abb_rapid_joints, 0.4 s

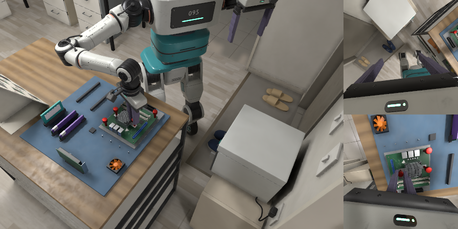R joints 64 68 -55 110 -95 103 111, 415 -358 84, 0 0 -100, -96 -30 0, 18. L joints 129 36 -86 103 128 -107 74, 346 136 327, 0 0 -100, 0 -100 0, 128. Torso joints 357. Base. Camera 1029 -497 903, -56 28 -78, 38 92 6
T_ROB_R: MoveAbsJ [64.2,68.3,-54.9,109.8,-95.1,103.2,110.8], vmax, fine, tool0;
T_ROB_R: g_MoveTo 17.9;
T_ROB_L: MoveAbsJ [128.7,35.5,-86.2,103.0,128.0,-106.8,74.4], vmax, fine, tool0;
T_ROB_L: g_MoveTo 128.0;
Set_torso [356.7];
Set_base [0.0,0.0,0.0];

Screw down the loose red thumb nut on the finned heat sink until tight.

T_ROB_R: MoveAbsJ [63.2,68.1,-53.6,110.0,-95.5,103.6,147.1], vmax, fine, tool0;
T_ROB_R: g_MoveTo 0.3;
